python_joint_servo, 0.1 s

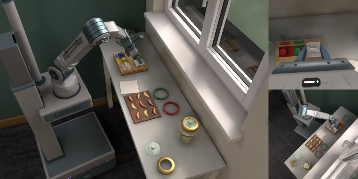R joints 55 39 71 127 93 -41 84, 549 -6 74, 46 -8 -88, -17 -99 0, 47. Torso joints 395. Base. Camera -58 -1118 1079, 32 63 -71, 89 -46 -1
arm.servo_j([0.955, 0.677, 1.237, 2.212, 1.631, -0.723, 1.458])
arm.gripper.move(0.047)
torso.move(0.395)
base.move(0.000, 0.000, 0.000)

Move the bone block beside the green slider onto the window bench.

arm.servo_j([1.018, 0.657, 1.305, 2.200, 1.708, -0.739, 1.377])
arm.gripper.move(0.041)
